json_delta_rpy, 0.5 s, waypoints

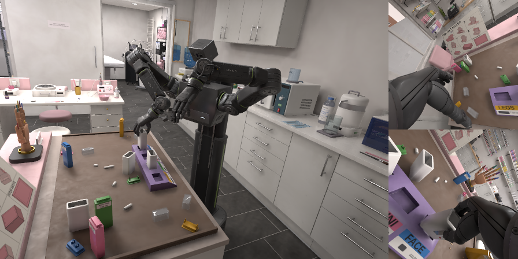R 405 -141 971, -13 -22 -97, 89 -45 -2, 31, tips 12 18 104, 18 61 105, 3 61 105, -10 61 103, -23 61 91. L 533 200 1184, 0 0 -100, -100 0 0, 81, tips 13 10 103, 18 -89 104, 3 -90 105, -11 -90 102, -24 -88 86. Base. Camera 1205 694 1452, -79 -50 -35, -57 82 10

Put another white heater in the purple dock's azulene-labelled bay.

{"right": {"position": {"x": 0.2, "y": -1.2, "z": -9.3}, "rotation": {"roll": -0.4, "pitch": -1.1, "yaw": -2.1}, "grip": 0.20, "thumb": {"thumb_x": -1.0, "thumb_y": 19.0, "thumb_z": -5.0}, "index": {"index_x": -0.7, "index_y": -10.4, "index_z": -2.0}, "middle": {"middle_x": 0.2, "middle_y": -4.7, "middle_z": -1.2}, "ring": {"ring_x": -0.2, "ring_y": -3.1, "ring_z": -1.1}, "little": {"little_x": -0.1, "little_y": -1.3, "little_z": 0.8}}, "left": {"position": {"x": -0.1, "y": -0.1, "z": 0.1}, "rotation": {"roll": 0.1, "pitch": 0.0, "yaw": 0.0}}}
